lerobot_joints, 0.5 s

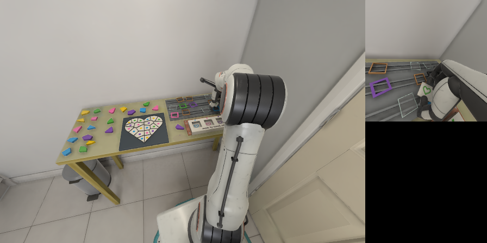R joints 31 17 100 -17 29 23, 647 -329 47, 14 10 -99, 64 -77 1, 24, tips 23 35 155, 23 98 157, 9 62 97, -14 58 87, -31 57 79. Torso joints 332. Base. Camera 19 127 603, 68 -25 -69, -34 -94 0
{"j1.pos": 30.7, "j2.pos": 16.5, "j3.pos": 100.2, "j4.pos": -17.3, "j5.pos": 29.2, "j6.pos": 22.8, "grip.pos": 18, "thumb_x.pos": 23.4, "thumb_y.pos": 34.9, "thumb_z.pos": 155.0, "index_x.pos": 23.5, "index_y.pos": 98.3, "index_z.pos": 156.9, "middle_x.pos": 9.0, "middle_y.pos": 62.2, "middle_z.pos": 97.5, "ring_x.pos": -14.1, "ring_y.pos": 58.0, "ring_z.pos": 86.7, "little_x.pos": -30.6, "little_y.pos": 57.3, "little_z.pos": 78.6, "t1.pos": 331.9, "forward.pos": 0.0, "left.pos": 0.0, "turn_left.pos": 0.0}

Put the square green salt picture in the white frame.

{"j1.pos": 41.2, "j2.pos": 13.2, "j3.pos": 104.6, "j4.pos": 18.9, "j5.pos": 33.4, "j6.pos": -33.2, "grip.pos": 15, "thumb_x.pos": 23.6, "thumb_y.pos": 37.5, "thumb_z.pos": 154.3, "index_x.pos": 23.4, "index_y.pos": 95.8, "index_z.pos": 156.1, "middle_x.pos": 9.0, "middle_y.pos": 62.2, "middle_z.pos": 97.8, "ring_x.pos": -14.3, "ring_y.pos": 57.8, "ring_z.pos": 87.1, "little_x.pos": -30.1, "little_y.pos": 57.3, "little_z.pos": 78.6, "t1.pos": 331.9, "forward.pos": 0.0, "left.pos": -0.1, "turn_left.pos": 0.0}
